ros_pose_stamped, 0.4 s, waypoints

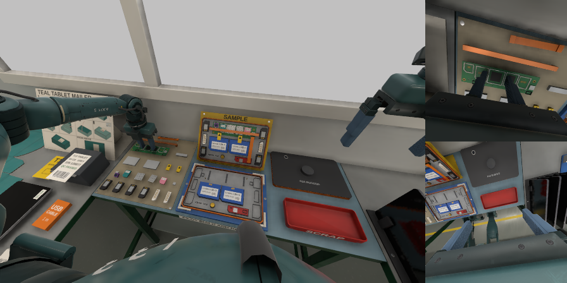R 386 -255 1058, 0 0 -100, 0 -100 0, 110. L 527 398 777, 1 0 -100, 0 -100 0, 40. Base. Head 12 43. Camera 110 17 1267, 71 15 -69, 21 -98 0
right_pose: {position: {x: 0.3864, y: -0.2553, z: 1.0584}, orientation: {x: -1.000, y: 0.000, z: -0.001, w: 0.000}}
right_gripper: {position: 0.1100}
left_pose: {position: {x: 0.5274, y: 0.3981, z: 0.7770}, orientation: {x: -1.000, y: 0.000, z: -0.004, w: 0.001}}
left_gripper: {position: 0.0401}
base: {forward: 0.0000, left: 0.0000, turn_left: 0.000}
head: {pan: 0.209, tilt: 0.758}

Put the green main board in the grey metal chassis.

left_pose: {position: {x: 0.5265, y: 0.3968, z: 0.7860}, orientation: {x: -1.000, y: 0.000, z: -0.004, w: 0.001}}
left_gripper: {position: 0.0361}
